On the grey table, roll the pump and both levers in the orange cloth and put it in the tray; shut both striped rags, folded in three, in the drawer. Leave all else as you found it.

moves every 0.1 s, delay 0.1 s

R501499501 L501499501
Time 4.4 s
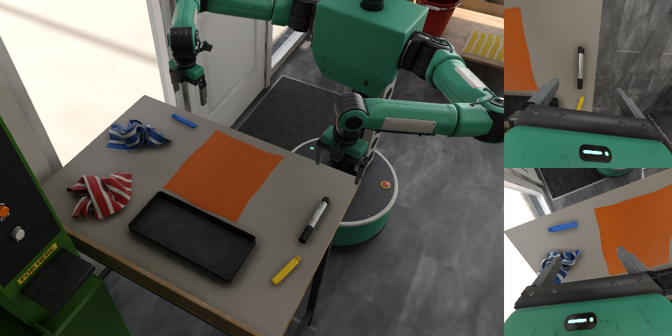C548 R448735541500600500582500443110e446694634 L560728454500600500582500442110e652686464

B504500500
B514500500
B527500500
B538500500
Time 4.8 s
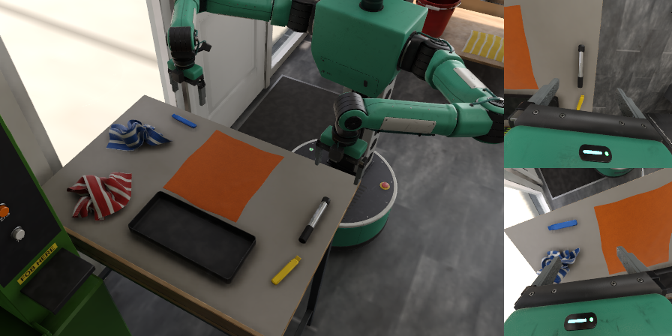C548 R445735537500600499582500443110e443694629 L557727451500600499582500442110e649686459

B545500500
B547500500
B545500500
B538500500
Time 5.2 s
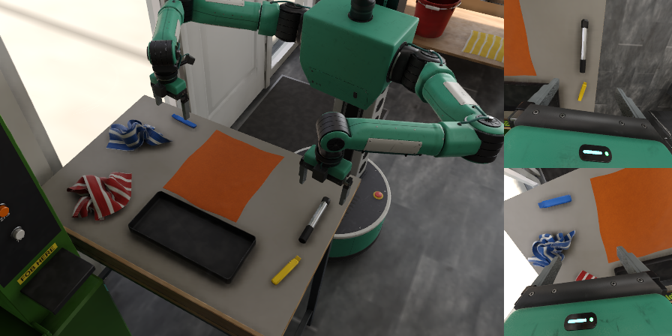C548 R433736520501600500582500443110e432694614 L545728434500600500582500442110e638686443

B527500500
B514500500
hold
hold
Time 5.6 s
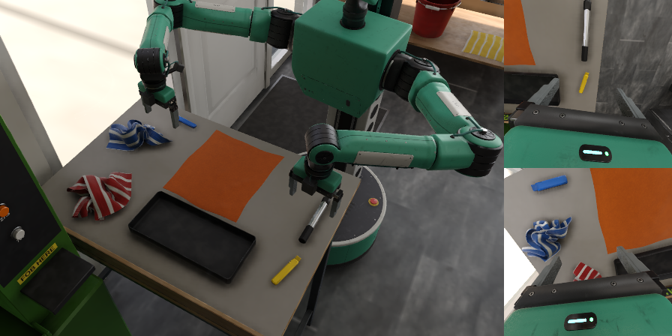C548 R429735514501600500582500443110e427694608 L541728428500600500582500442110e634686437

hold
hold
hold
hold
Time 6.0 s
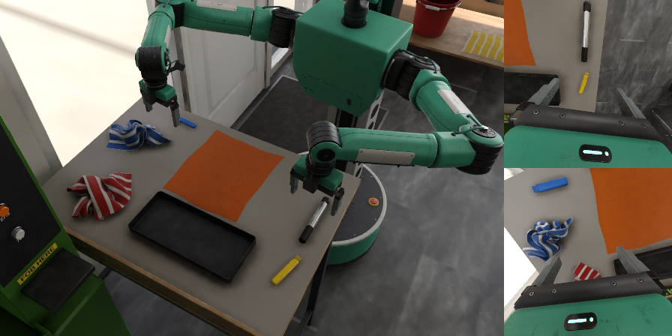C548 R429735514501600500582500443110e427694608 L541728428500600500582500442110e633686437

hold
R502499502 L501499501500500500497
R502501504500503500500 L500503499
R502504507500507500495 L498507497500501500496
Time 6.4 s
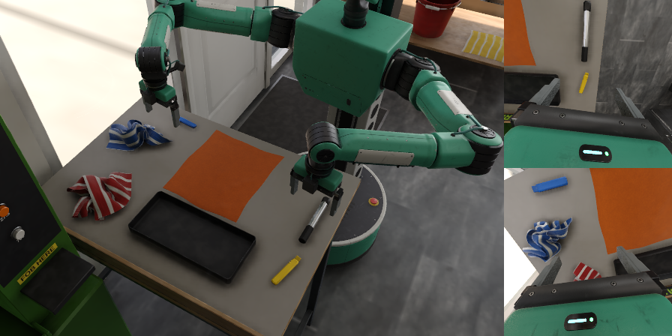C548 R429736515501600500581500441110e427694608 L541728428500600500582500442107e633686437

R502506510500509500500 L497510495
R503507512500511500495 L496511495500501500495
R503508514500513500500 L496513494
R503509515500514500495 L495514493500501500494
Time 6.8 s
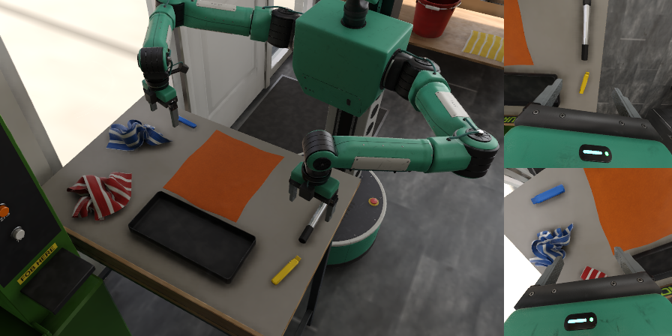C548 R430739520501600500570500429101e427696613 L539733425501600500581500441098e631689436

R503510516500515500500 L495516492500501500500
R504511517500516500495 L494517492499502501494
R504511518500517500500 L494519491
R504512519500517500494 L494519491500502500493
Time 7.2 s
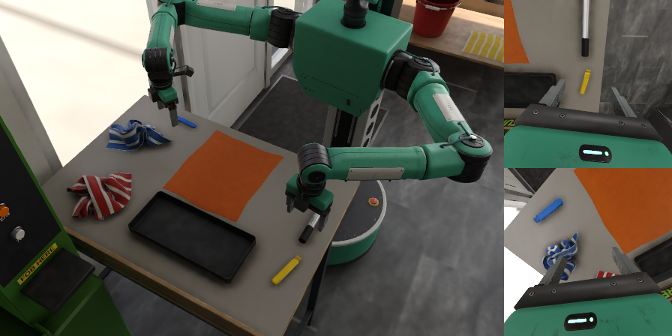C548 R431743526500600500554500416091e428698618 L537740422500600500580500439086e629691436

R505513520500518500500 L494519491
R504513520500519500495 L493519490500501500494
R504512520500519500500 L493519490500502501500
R505512521500519500494 L493520491500502501493
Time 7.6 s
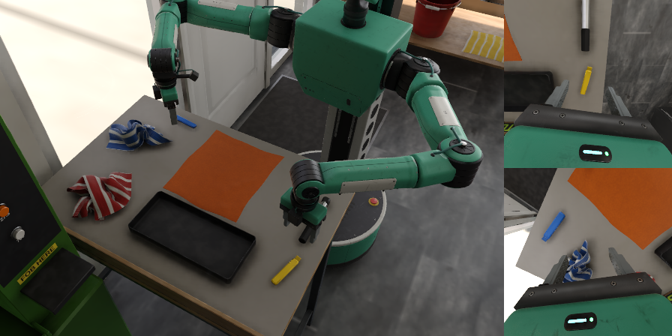C548 R432749534500600500530500404080e429701627 L533749417500600500578500438073e625696435

R505513521500520500500 L494520491
R505513521500520500495e505503517 L494519491499501500495
R504513520500519500500 L494517491499502500500
R504512520500518500495 L494516492500502500495
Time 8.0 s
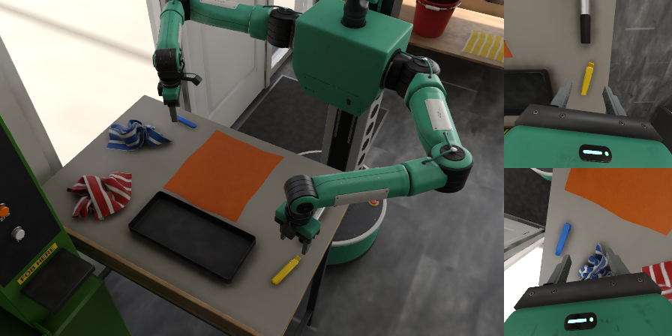C548 R433756544500600500497500400069e431704638 L529758413500600500576500435061e620701435

R505512519500518500500 L496516492500501500500
R505511518500518500495 L496514493500501500496
R504511518500517500500 L496513494
R504510517500515500496 L496511495500501501500
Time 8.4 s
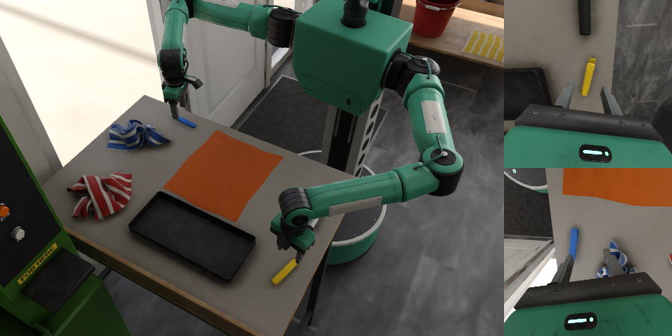C548 R435761551500600500474500404059e434706644 L527764410501600500575500434052e618703435

R503510515500514500500 L497508496499501501500
R504509514500513500497 L498506497
R504507513500512500500 L500504498
R503506511500511500500 L501501499500500500497
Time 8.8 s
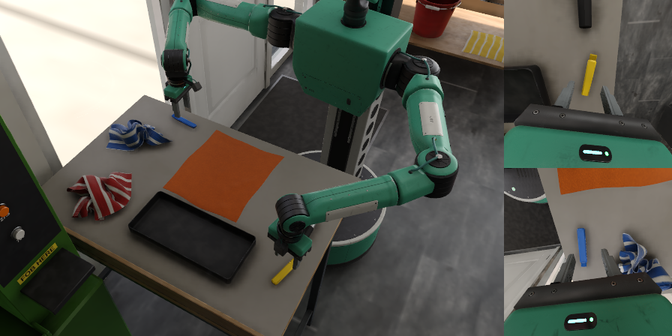C548 R436766558500600499452500412052e437708652 L526768408500600500575500434052e615706435

R502505509501508500500
R502504507501506500500
R502502504500504500500
hold
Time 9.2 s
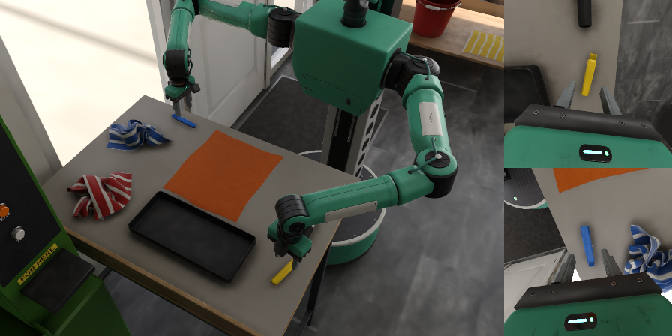C548 R436768561500600500444500417052e438708655 L526768408500600500575500434049e615706435

hold
R501498500
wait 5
R502498500 L502498501
L503498501
R502498500
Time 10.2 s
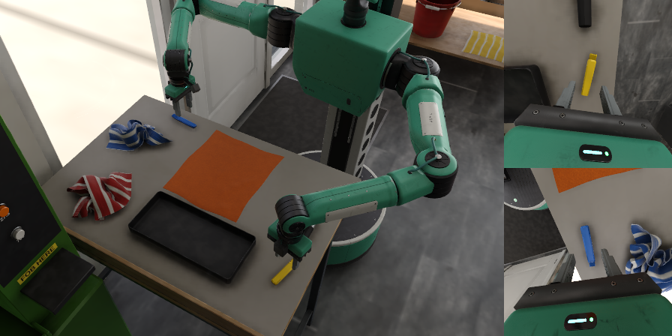C548 R436768561500600500444500417052e439708655 L526768408500600500575500434049e615706435

hold
hold
R501504501500500501497 L501505500
R501510501500500501496 L501511500
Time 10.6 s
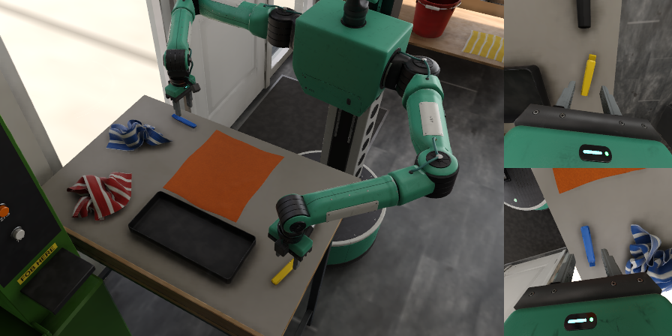C548 R436769561500600500444500417049e438708655 L526768408500600500575500434049e616706435

R501515501 L501516500
R501518500 L500518500500500500497
R501519501500499500500 L500520500
R501518501 L501519500
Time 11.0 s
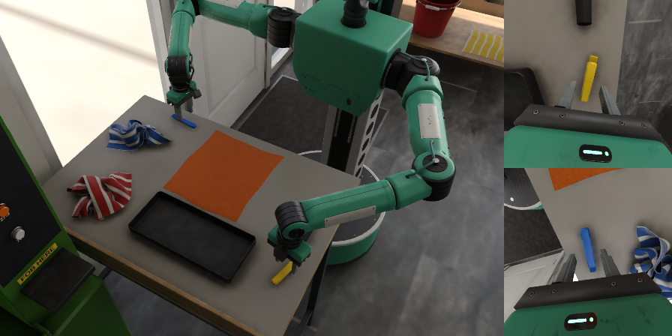C548 R436776561500600500444500417048e438709654 L526776408500600500575500434046e614710435

R501515501 L502516500e497504501
R501511501500500500497 L502512500e496504500
R501506501e498503498 L501506500
Re498501498
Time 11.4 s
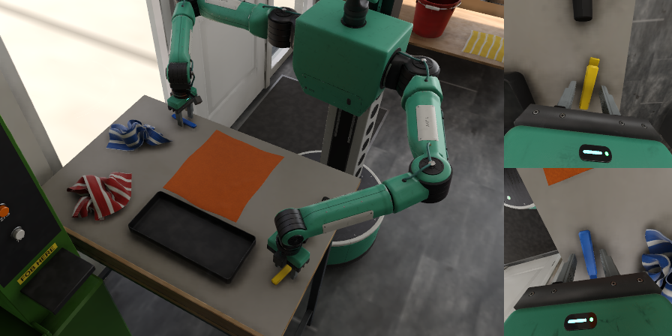C548 R436782561500600500444500417045e438710654 L526782408500600500575500434046e614711435

hold
hold
hold
hold
R501499500500500500495 L501499501500500500495
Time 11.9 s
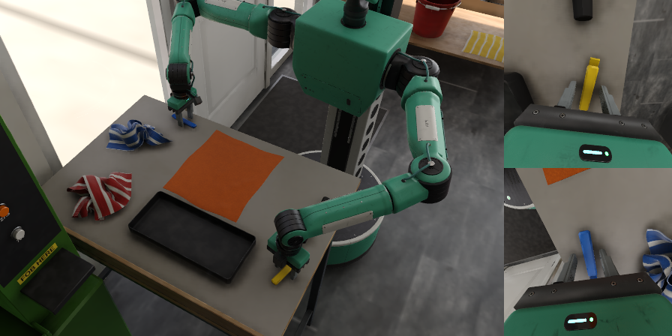C548 R436782561500600500445500417045e438710654 L526782408500600500575500434046e614711435

hold
R501499500500500500495 L501499500500500500495
L501499500500500500495
R501499500500500501495 L502499500500500501495
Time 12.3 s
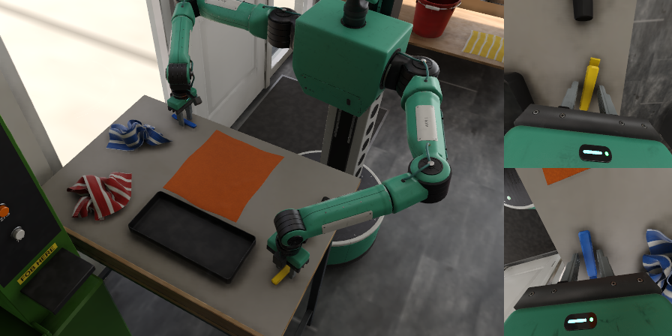C548 R436782561500600500444500417035e438710653 L526782408500600500575500434036e614711436

L502499500500500501495
R502498501500500500495 L502499500500500500495
L501499501500500500495
R501499500499500500495 L501499501500500500495
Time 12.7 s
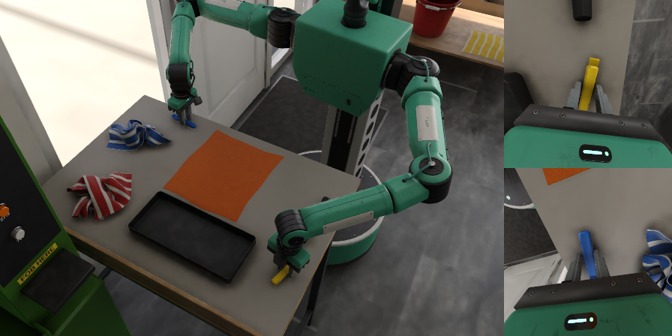C548 R436782561500600500444500417025e438710654 L526782408500600500575500434026e614711435

L501499500500500500495
R501499500500500500495 L501500500500500500495
L501500500500500500495
R501499500500500500495
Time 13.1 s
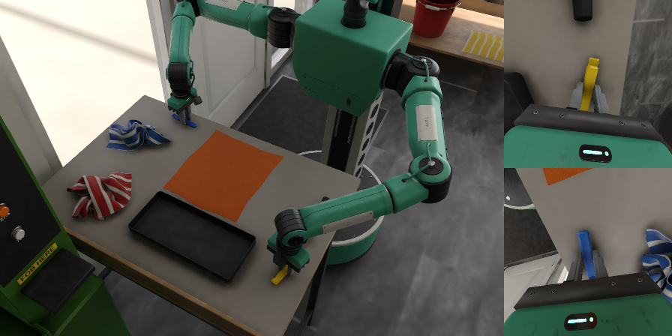C548 R436782561500600500444500417020e438710654 L526782408500600500575500434020e614711435

R501499500500500500504 L501500501500500500495
hold
L501500500500500500504
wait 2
R502491499 L502493501500499500500
R503483497 L502485501500497500500
R503476496 L501477502500496500500
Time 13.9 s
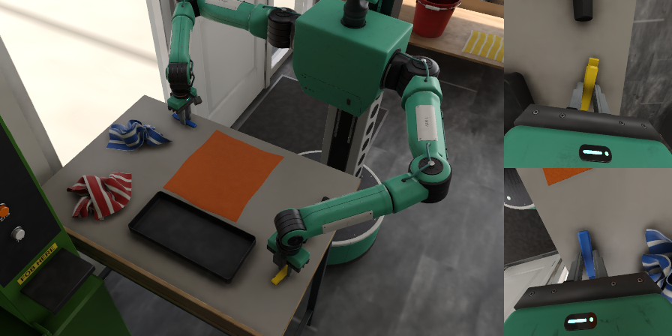C548 R436780561500600500445500417020e438709654 L526780408500600500576500435020e614710435

R504473494 L502475502500495500500
R505476493 L502476502500494500500
R506481491 L502479502500494500500
R507489487 L501483504500493500500
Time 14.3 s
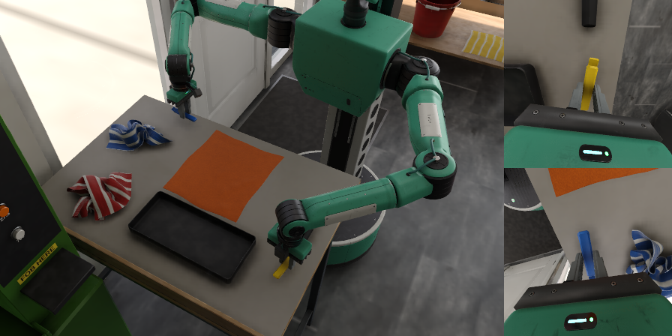C548 R438771559500600500444500417020e437709652 L526772408500600500580500440020e615706435

R510496482e490494478 L502488505501491500500e497497500
R514499474500499500500 L503490507501489500500e501496500
R518499466500498501500 L503490509500487501500
R522499459 L503490510499486501500
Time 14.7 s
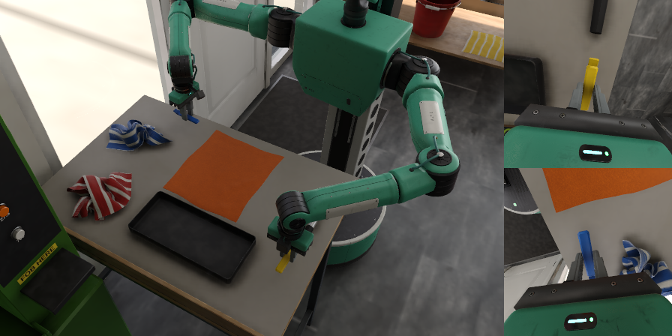C548 R442768549500600500445500416020e432707639 L527766411500600501588500453020e617703435

R523498454499498500500e486492444 L503491511500484500500
R524499453499498500500 L504492513501483500500
R524499453499498500500 L504492514500483500500
R525499454500498500500 L504492515500482500500
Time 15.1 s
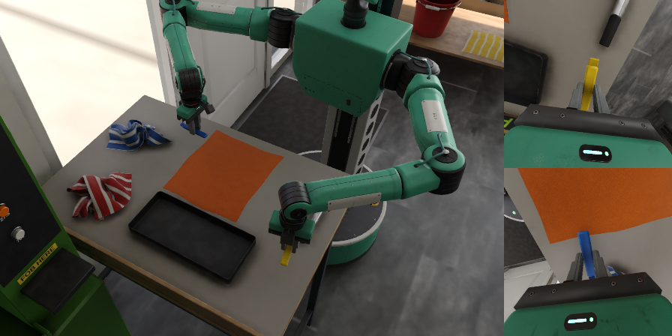C548 R452768529499600500448500415020e427704616 L528762416500600500597500475020e620701435

R524499455500498500500 L504493515500482500500
R522499457499498500500 L504494515500482500500
R520499461499498500500e504498453 L504494515500481500500
R518499465e506495457 L503494516501481500500
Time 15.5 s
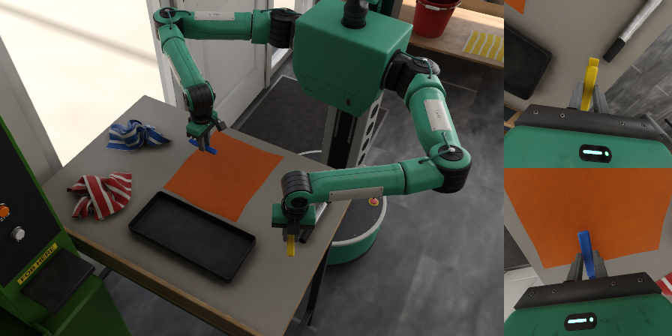C548 R462768510500600500450500413020e427703594 L529760422500600500600500502020e622699435

R516499469500499501500e506498463 L503494516501482500500
R513499475500499500500e506501470 L504495515500482500500
R510499480499499500500 L503494515500481500500
R507500487 L504495516500481500500
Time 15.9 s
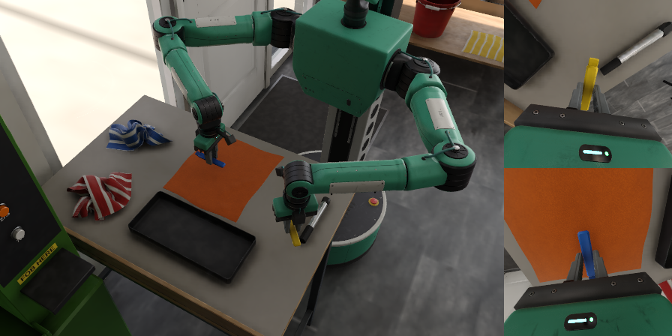C548 R468768498500600500451500413020e429702583 L530758427500600500596500526020e623698435

R505501491 L503495516500482500500
R504504494 L503495516500482500500
R503508496 L503495516500481500500
R502513496 L504495516500481500500
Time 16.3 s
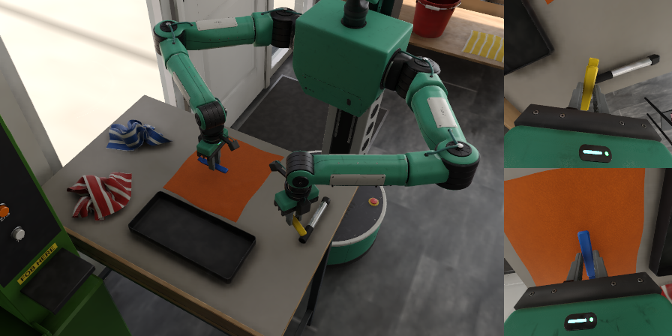C548 R470769494500600500452500412020e431703578 L531756434500600500586500552020e624697435

R502516496 L504495516500482500500
R503518497 L503496516500483500500e499494501
R503517498 L503496515501483500500
R502514498 L503496514501485500500
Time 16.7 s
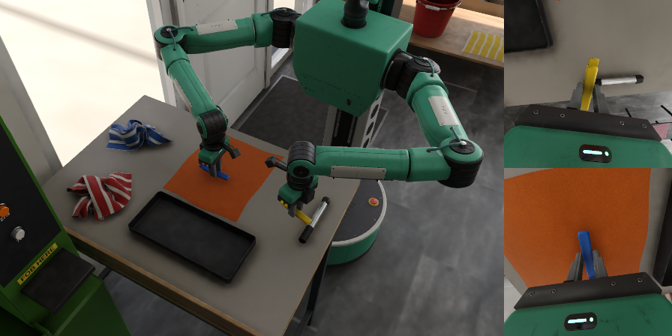C548 R471777491499600500452500412020e431707575 L533755441500600500566500575020e626694436

R501510499 L502496511500487500500
R501505499 L502497509500489500500
L502497508500491500500
L502498505500495500500
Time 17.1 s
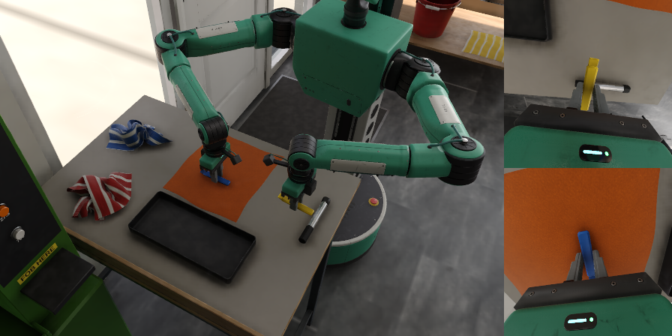C548 R472781491499600500452499412020e432709574 L533753446500600501551500586020e626693436

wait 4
R500499501 L500499501
hold
hold
R500499501 L500499501
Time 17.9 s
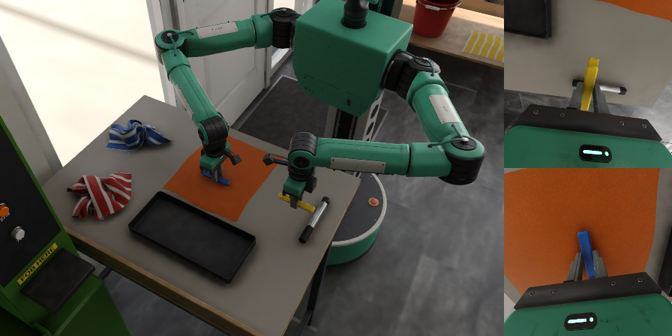C548 R471781491499600500452499412020e432709574 L533753446500600501548500588020e626693436

hold
hold
R501499501500500500516
hold
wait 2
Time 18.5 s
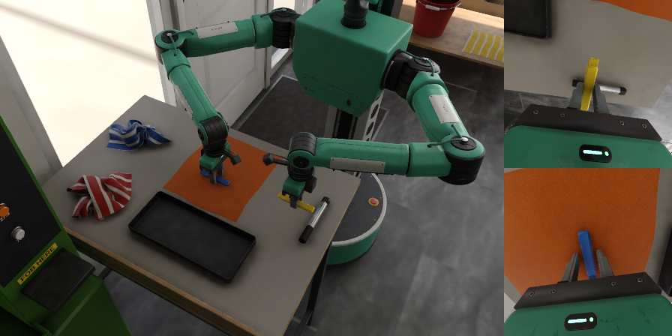C548 R471781491500600500452499412036e432709574 L533753446500600501548500588020e626693436

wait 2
R499492501 L498500503
R497484502 L496500505
R495477502 L493500507
R494474502 L491501509
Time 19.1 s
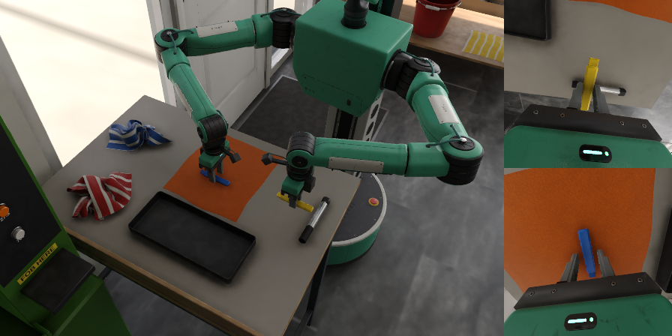C548 R471778491499600500452499412036e431708575 L532754447500600501548500587020e625693436

R492475502 L490502510
R490478503e499489505 L489502510
R486481504e499489506 L485502512
R480484506 L482502515
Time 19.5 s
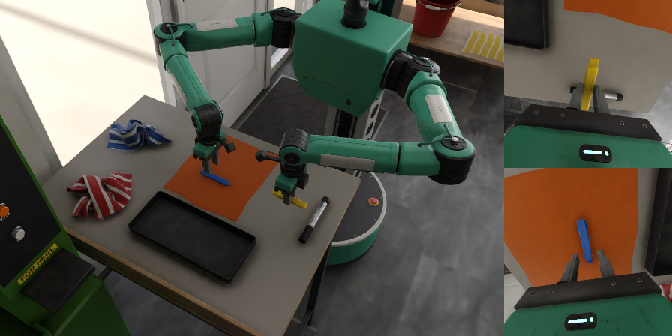C548 R466767492500600500452499412036e430702579 L527755451500600501548500588020e618693436

R472487508 L477503519
R464487508 L472504522
R458487509 L468506525e463501508
R454488511500500500503 L465506527
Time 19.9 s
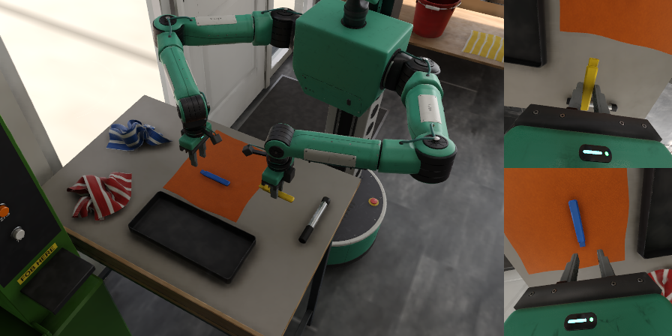C548 R453761495500600499452499412036e429700587 L516757459500600500548500588020e604694439

R451489512 L463506529
R449489511 L462507529
R449490511 L462508529
R452490510 L463508529
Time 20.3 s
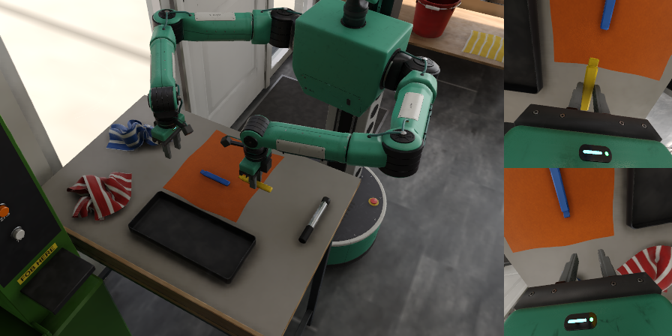C548 R431757499500600499452500412039e427700594 L499760471500600500548499588020e586696445

R457491509 L465508527
R462492508e500497499 L467509525
R469494507501500501500e501495499 L470509523
R477494505e501498498 L474508520
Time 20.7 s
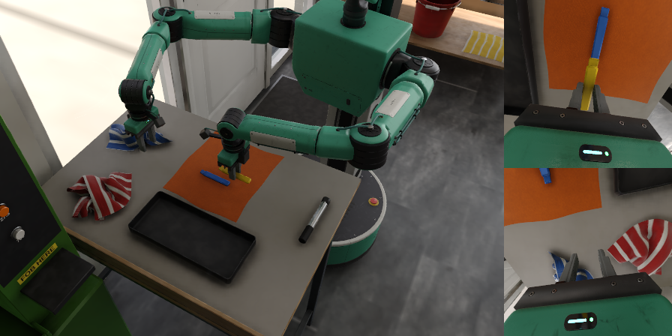C548 R412754503500600500452500412039e427699596 L484764483500600500548500588020e570699454

R489496503 L480508516
L485509512
L489510508
L492510506
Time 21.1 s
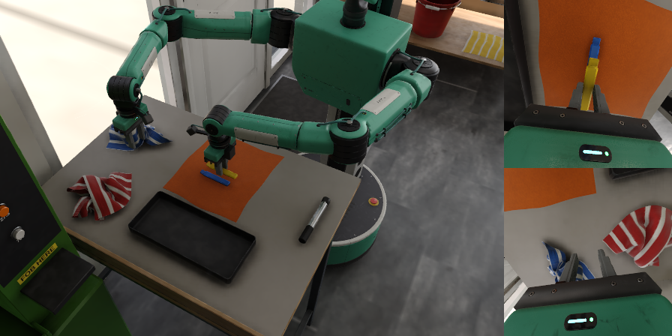C548 R408753504500600500452500412039e427699596 L475768489500600500548500587020e562702460

L495510505
L496511504
L497509503
L498507503
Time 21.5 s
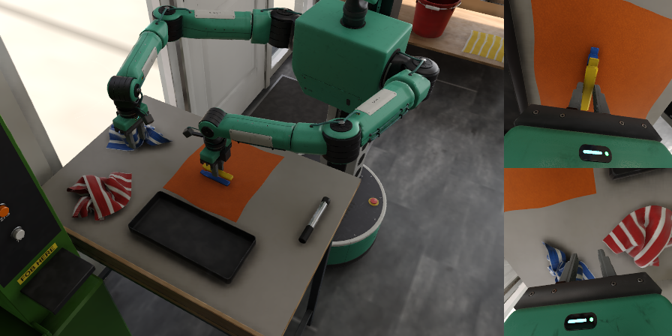C548 R408753504500600500452500412039e427699596 L472773491500600500548500588020e560704461

L499503502
hold
hold
hold
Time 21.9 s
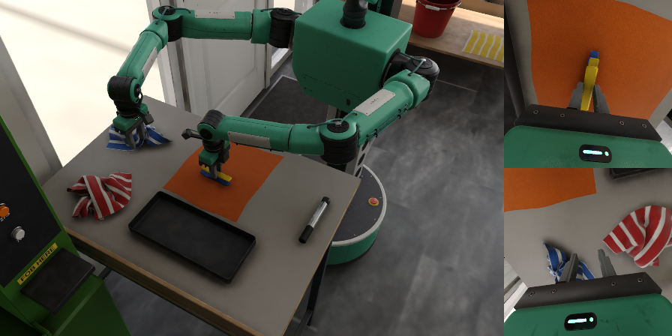C548 R408753504500600500452500412039e427699596 L471775491500600500548500587020e559706462

hold
L502499500
hold
L502499499
R502498500
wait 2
L501501501
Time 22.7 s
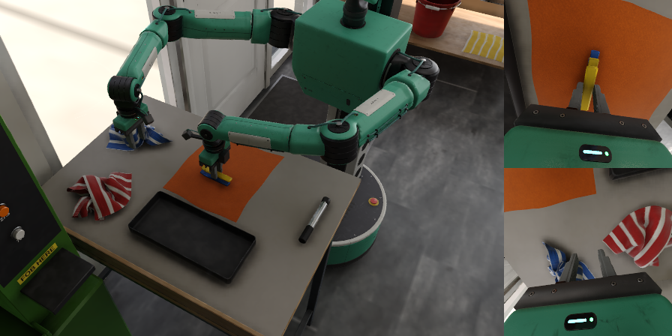C548 R408753504500600500452500412039e427699596 L472775491500600500548500588020e559706462

L501503502
L500505502
L500506502
L500506501
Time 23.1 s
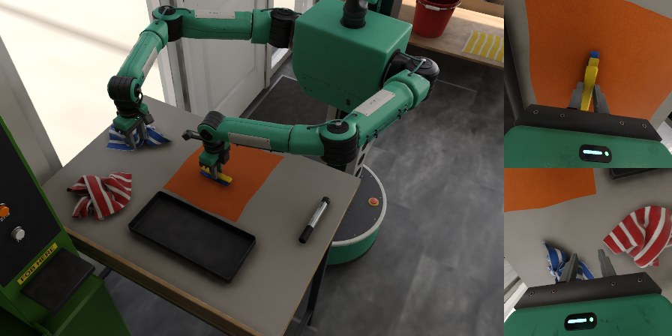C548 R408753504500600500452500412039e427699596 L471777491500600500548500588020e559707463

L500504501
hold
hold
L502499500
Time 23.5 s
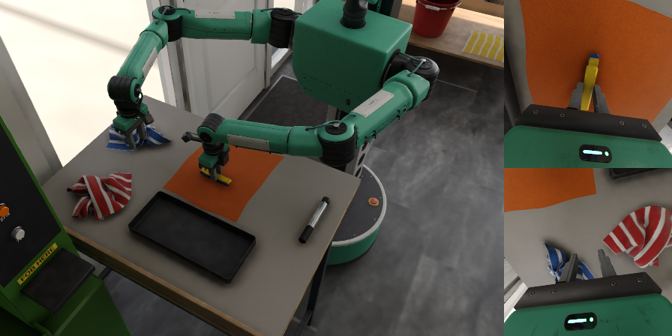C548 R408753504500600500452500412039e427699596 L471779492500600500548500588020e558708463

hold
L501499500500500500518
hold
hold
hold
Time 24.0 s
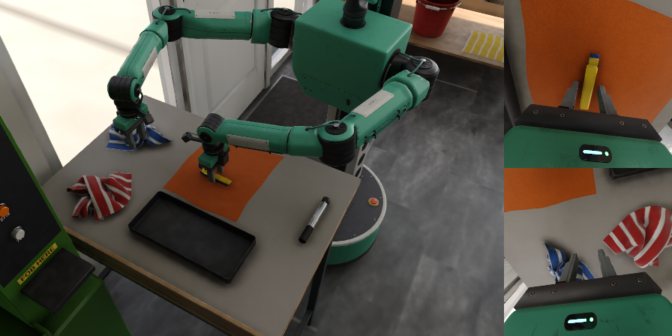C548 R408753504500600500452500412039e427699596 L471779492500600500548500588038e558708463

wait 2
L502488499500501500500
L503477498500503500500
L504473498500504500500
L505477497500506500500
